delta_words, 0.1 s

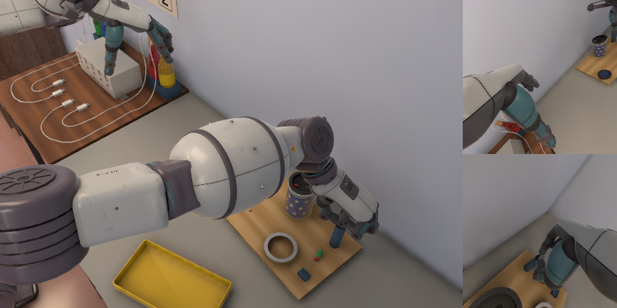R 235 719 448, -1 100 1, 84 1 -54, 3, tips 24 41 133, 27 74 136, 8 55 83. L -222 534 790, 0 100 0, -92 0 -39, 119, tips 21 14 152, 30 -130 154, 6 -130 154. Camera 809, 0 74 68, 100 0 0

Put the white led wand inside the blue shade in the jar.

R left 2 up 3 away 2 close 3t500501500i500497499m500500500 L right 0
